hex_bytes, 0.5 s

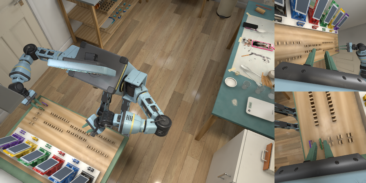R -757 1339 685, 37 91 -19, -44 0 -90, 22. L -324 1170 436, -72 69 -1, -56 -57 60, 30. Base. Camera 1417, -1 86 51, 100 1 0

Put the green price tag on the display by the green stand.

7407F1990800800800CC8800800800800800800B90800800800
